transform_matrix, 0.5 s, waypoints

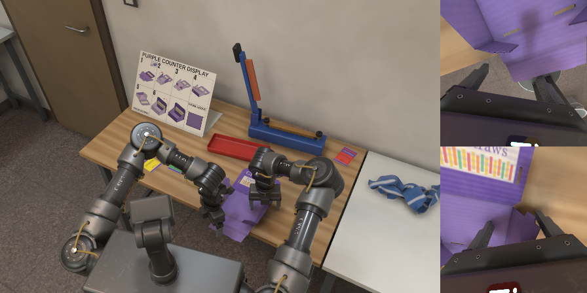R 551 -157 16, 2 -5 -100, 22 -98 5, 89. L 425 16 20, 1 5 -100, -72 -70 -4, 100. Base. Camera -301 -271 1244, 66 22 -72, 29 -96 -3
right matrix: 0.976 0.215 0.017 0.551 0.216 -0.975 -0.050 -0.157 0.006 0.053 -0.999 0.016; gripper: 0.089
left matrix: 0.696 -0.718 0.005 0.425 -0.717 -0.695 0.047 0.016 -0.030 -0.036 -0.999 0.020; gripper: 0.100
base: 0.000 0.000 0.000

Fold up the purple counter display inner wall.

right matrix: 0.975 0.221 0.012 0.550 0.221 -0.973 -0.068 -0.157 -0.003 0.069 -0.998 0.010; gripper: 0.090
left matrix: 0.810 -0.586 0.010 0.447 -0.586 -0.810 0.036 0.014 -0.013 -0.035 -0.999 0.042
base: 0.000 0.000 -0.001
